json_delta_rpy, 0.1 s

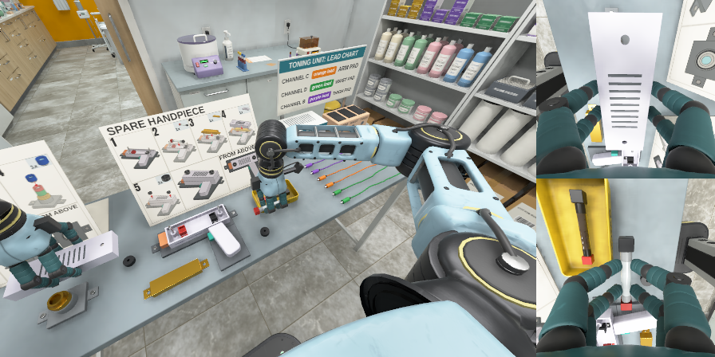R 423 -217 71, 0 0 -100, -100 7 0, 7, tips 18 -11 130, 19 13 130, -19 12 130, -19 -11 130. L 473 244 122, 0 0 -100, 100 0 0, 52, tips 18 33 131, 19 -35 131, -19 -35 131, -19 33 131. Base. Camera 124 -40 535, 61 -34 -72, -49 -87 0

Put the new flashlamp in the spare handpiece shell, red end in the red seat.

{"right": {"position": {"x": 9.3, "y": 25.2, "z": 3.7}, "grip": 0.00}, "left": {"position": {"x": 0.1, "y": 0.4, "z": -0.1}, "grip": 0.34}}
